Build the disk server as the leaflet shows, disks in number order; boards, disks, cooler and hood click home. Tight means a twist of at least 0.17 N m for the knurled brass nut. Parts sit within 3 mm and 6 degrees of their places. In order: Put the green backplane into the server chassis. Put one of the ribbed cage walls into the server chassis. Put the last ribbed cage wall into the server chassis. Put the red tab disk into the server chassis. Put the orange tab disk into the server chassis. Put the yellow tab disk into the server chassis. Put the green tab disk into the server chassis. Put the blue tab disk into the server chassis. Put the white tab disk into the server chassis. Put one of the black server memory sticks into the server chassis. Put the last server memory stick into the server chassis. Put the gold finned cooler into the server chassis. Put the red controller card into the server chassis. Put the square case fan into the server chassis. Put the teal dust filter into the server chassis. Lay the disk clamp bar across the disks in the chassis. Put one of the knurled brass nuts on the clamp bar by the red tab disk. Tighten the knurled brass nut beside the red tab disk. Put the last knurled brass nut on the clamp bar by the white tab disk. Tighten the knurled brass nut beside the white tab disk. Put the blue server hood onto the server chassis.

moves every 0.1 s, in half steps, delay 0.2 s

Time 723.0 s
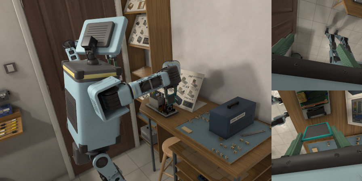C523 R548666582500600499586501551071e539598506 L440621655500600499552499415110e364567647

R499538502
R500540500
R499536498
R500522500
R500506500
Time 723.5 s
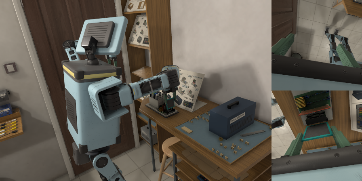C523 R547677584500600500586501551071e538605510 L441621655500600499552499415110e364567647

hold
hold
R502508501
R502516501502500499500
R502518501
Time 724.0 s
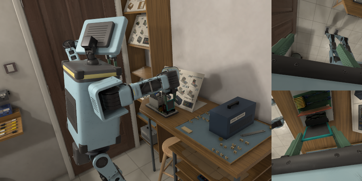C523 R548679584500600500586500551071e537605510 L440621655500600499552499415110e364567647

R502516499
R500518500
R500518500
R500516500
R500514500
